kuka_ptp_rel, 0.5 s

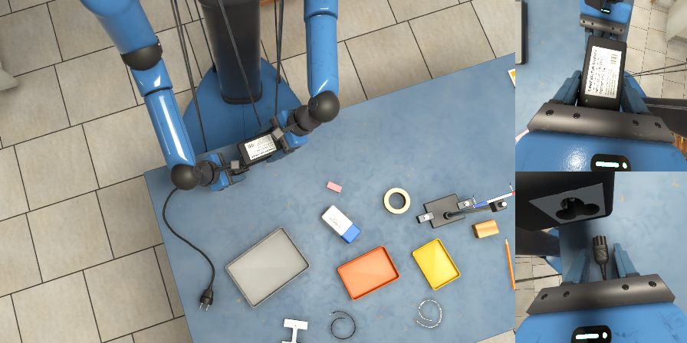R joints -15 -6 84 34 -81 80, 331 -20 20, -17 53 -83, 95 31 0, 45. L joints -3 -30 118 38 -75 106, 290 70 123, 20 -61 -77, -95 -31 0, 69. Torso joints 830. Base. Camera 576 35 1339, -18 0 -98, 7 100 -1

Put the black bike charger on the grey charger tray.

R: PTP_REL {A1 4.84, A2 -2.04, A3 9.66, A4 0.50, A5 -8.02, A6 1.99}
L: PTP_REL {A1 3.54, A2 6.50, A3 -0.15, A4 -0.65, A5 -5.89, A6 2.97}
L: GRIP(59.1)
